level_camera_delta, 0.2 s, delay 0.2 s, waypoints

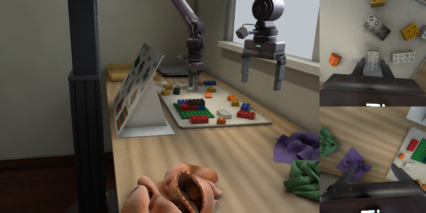R 298 199 909, 0 100 0, -54 0 84, 110. L 172 359 1545, 0 100 0, -40 0 92, 45. Base. Camera 394, 0 29 96, 100 -1 0

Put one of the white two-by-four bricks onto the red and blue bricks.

R500500500500501500500 L500510500500501500500 B500500500
